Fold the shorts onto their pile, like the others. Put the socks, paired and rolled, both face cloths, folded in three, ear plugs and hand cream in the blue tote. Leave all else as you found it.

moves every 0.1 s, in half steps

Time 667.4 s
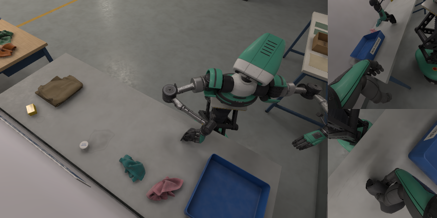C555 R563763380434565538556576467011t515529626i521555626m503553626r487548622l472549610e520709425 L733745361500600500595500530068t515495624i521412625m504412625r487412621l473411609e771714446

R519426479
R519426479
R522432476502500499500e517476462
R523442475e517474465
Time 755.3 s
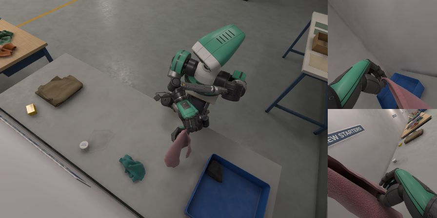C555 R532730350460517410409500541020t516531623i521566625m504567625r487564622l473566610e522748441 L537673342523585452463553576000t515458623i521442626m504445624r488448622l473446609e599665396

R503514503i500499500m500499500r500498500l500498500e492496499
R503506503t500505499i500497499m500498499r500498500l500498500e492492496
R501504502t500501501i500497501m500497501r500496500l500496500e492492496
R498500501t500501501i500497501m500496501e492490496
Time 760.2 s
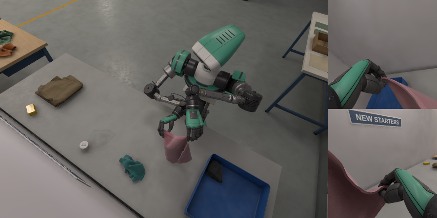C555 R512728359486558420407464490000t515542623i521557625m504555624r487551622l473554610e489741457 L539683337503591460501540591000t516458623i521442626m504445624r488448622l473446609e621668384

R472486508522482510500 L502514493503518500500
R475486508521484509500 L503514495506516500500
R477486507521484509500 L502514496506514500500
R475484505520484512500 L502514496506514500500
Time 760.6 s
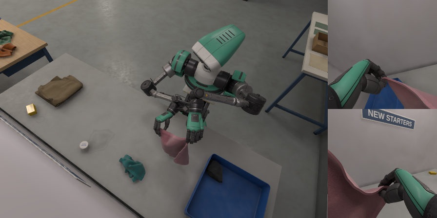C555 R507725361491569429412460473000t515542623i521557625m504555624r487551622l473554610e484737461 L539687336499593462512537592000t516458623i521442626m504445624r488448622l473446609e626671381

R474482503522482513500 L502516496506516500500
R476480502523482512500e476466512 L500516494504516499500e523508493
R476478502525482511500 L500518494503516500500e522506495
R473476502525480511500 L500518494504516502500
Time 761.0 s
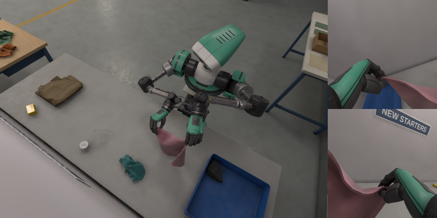C555 R501721361493580441421459455000t515542623i521557625m504555624r487551622l473554610e479730464 L539691335494594466523534591000t516458623i521442626m504445624r488448622l473446609e631673380

R474474501523480512500 L500520494506516500500
R474474501524480513500 L500520494506516500500
R474472501523480512500 L500518494506516500500
R476472499523482512500 L500518494506516500500
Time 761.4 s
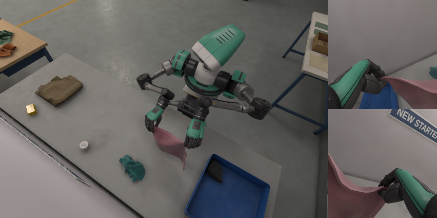C555 R495717362493589455432462437000t516542623i521557625m504554624r487551622l473554610e476723464 L539695334491595471534531589000t516458623i521442626m504445624r488448622l473446609e635677378

R479474500522484510500 L499518496504516499500
R480474501522484510500 L500518497504514499500
R479476500519484510500 L502516496503512500500
R482478500516486510500 L499516496503512500500
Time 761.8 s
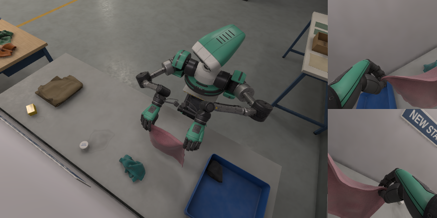C555 R490712362490594468443469424000t516542623i521557625m504554624r487551622l473554610e476717463 L538699333488596474543528586000t516458623i521442626m504445624r488448622l473446609e638680377

R486482499515488508500 L499512496503510500500
R489484499514490507500 L500510497503508500500
R490486498510492505500 L502508499503506500500
R493488498507494505500 L502506499503504500500
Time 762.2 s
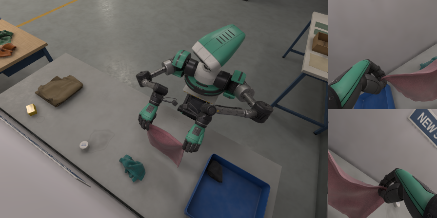C555 R488709362487596476450473418000t516542623i521557625m504554624r487551622l473554610e476713461 L538702332487597477548526584000t516457623i521442626m504445624r488448622l473446609e640682376

R496494501504496502500 L500504500
L500500500
hold
R500498500
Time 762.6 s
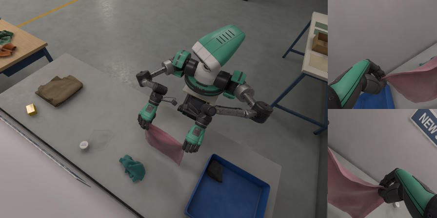C555 R487708362487597477451474417000t516542623i521557625m504554624r487551622l473554610e476712460 L538702332487597478548526584000t516457623i521442626m504445624r488448622l473446609e640682376

hold
hold
hold
hold
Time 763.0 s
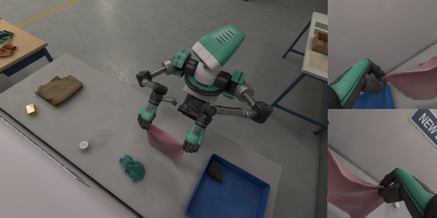C555 R487708362487597477451474417000t516542623i521557625m504554624r487551622l473554610e476712460 L538702332487597478548526584000t516457623i521442626m504445624r488448622l473446609e640682376

hold
hold
hold
hold
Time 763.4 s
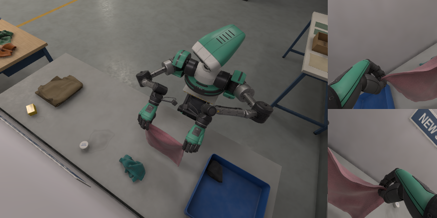C555 R487708362487597477451474417000t516542623i521557625m504554624r487551622l473554610e476712460 L538702332487597478548526584000t516457623i521442626m504445624r488448622l473446609e640682376

hold
hold
hold
hold
hold
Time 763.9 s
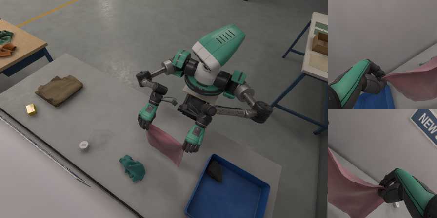C555 R487708362487597477451474417000t516542623i521557625m504554624r487551622l473554610e476712460 L538702332487597478548526584000t516457623i521442626m504445624r488448622l473446609e640682376

hold
hold
hold
hold
hold
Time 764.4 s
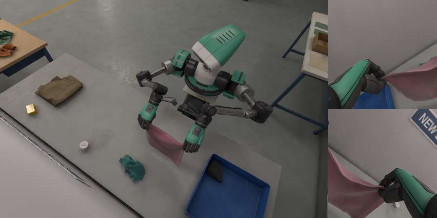C555 R487708362487597477451474417000t516542623i521557625m504554624r487551622l473554610e476712460 L538702332487597478548526584000t516457622i521442626m504445624r488448622l473446609e640682376

hold
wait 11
R494500492 L495502491
R487504482 L492502481
R482506473 L489506475
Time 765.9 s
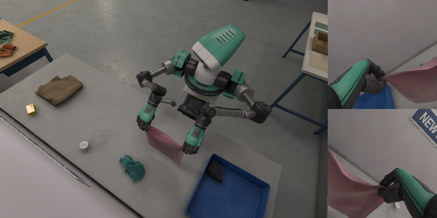C555 R485709359487597477451474417000t516542623i521557625m504554624r487551622l473554610e477712460 L537702330487597478548526584000t516457622i521442626m504445624r488448622l473446609e638682376

R481508471e505492490 L487508472
R481508471 L487508472
R480510470 L487508472
R480512470 L487512472e484502500
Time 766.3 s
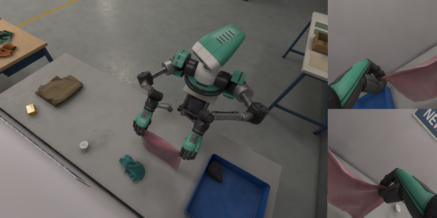C555 R481711353487597478451474417000t516542623i521557625m504554624r487551622l473554610e479711457 L534704323487597478548526584000t516457622i521442626m504445624r488448622l473446609e634684375

R481514471 L487514472
R480516473 L488514473
R481516474 L489516475
R485518479 L490518479
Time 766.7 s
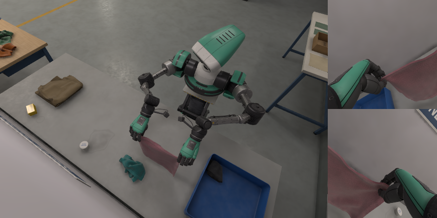C555 R477715347487597478451474417000t516543623i521557625m504554624r487551622l473554610e481711454 L531708317487597478548526584000t516457622i521442626m504445624r488448622l473446609e631685375

R489520483 L491516484
R493520488 L495518488
R496520493 L498518494
R499520498 L500520500
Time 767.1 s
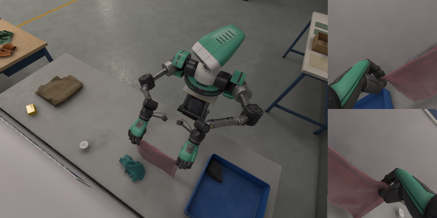C555 R475720345487597478451474417000t516543623i521557625m504554624r487551622l473554610e482713453 L530712315487597478548526584000t516457622i521442626m504445624r488448622l473446609e629687374

R502524506 L504522505
R506528510 L507526512
R509530514 L509530516
R510532518 L511532519e521506498
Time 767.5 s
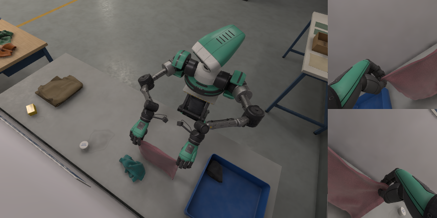C555 R477726347487597477451474417000t516543623i521557625m504554624r487551622l473554610e480717456 L532719318487597478548526584000t516457622i521442626m504445624r488448622l473446609e632689374

R511532522 L514532522e526502499
R512534524 L513532525
R512536524 L515534527
R513534525 L516536528
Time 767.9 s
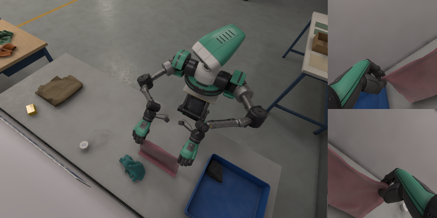C555 R479734352487596477451474417000t516543623i521557625m504554624r487551622l473554610e478721461 L535726323487596477548526584000t516457622i521442626m504445624r488448622l473446609e637691373

R518534527 L517536530
R520536533e486516530 L520536533
R522536539e486514533 L522536539
R523536543 L525536542
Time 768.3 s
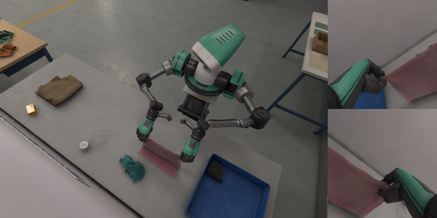C555 R484741359487596477452474417000t516543623i521557625m504554624r487551622l473554610e475725467 L539734331487596477548526584000t516457622i521442626m504445624r488448622l473446609e643694373

R525536545 L525534545
R525538545 L525538545
R526536543 L525538545e527508504
R525536542 L526538543
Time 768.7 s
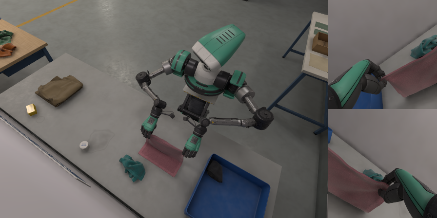C555 R490749369487596477452473417000t516543623i521557625m504554624r487551622l473554610e473730475 L545742340487596477548526584000t516457622i521442626m504445624r488448622l473446609e649697374

R524534540 L525534542
R522536542 L524538540
R522536539 L524536540
R522536539501502502500 L523538543
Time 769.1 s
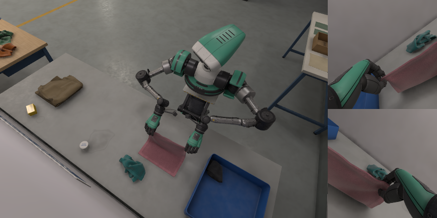C555 R495757378487596477452474417000t516543623i521557625m504554624r487551622l473554610e472733483 L550750349487596477548526584000t516457622i521442626m504445624r488448622l473446609e654700374

R524536540 L525540545
R525536542 L526542546e514512504
R525538542 L526540546e514510504
R524538540 L526540543e514514504
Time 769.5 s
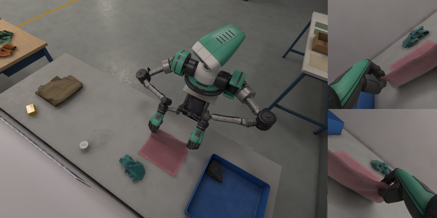C555 R500765387487596477451473417000t516543623i521557625m504554624r487551622l473554610e472735489 L556759359487596477548526584000t516457622i521442626m504445624r488448622l473446609e658703375

R522536539e496502527 L525540542
R520532536 L522536539
R518530534 L521532537
R517526530 L517530533
